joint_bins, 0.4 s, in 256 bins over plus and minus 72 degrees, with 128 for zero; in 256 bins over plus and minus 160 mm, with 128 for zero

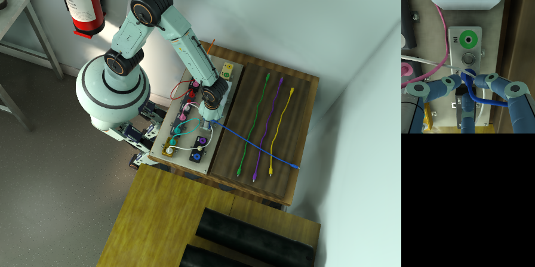R joints 15 5 121 5 43 12, 358 -95 872, 1 0 -100, 86 -51 0, 22, tips 0 -19 147, 16 10 147, -17 9 147. Torso joints 156. Base. Camera 440 -784 2196, -7 43 -90, 95 31 8

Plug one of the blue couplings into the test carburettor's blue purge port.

128 128 127 128 129 128 30 128 132 128 124 125 128 132 125 128 128 128 128 128
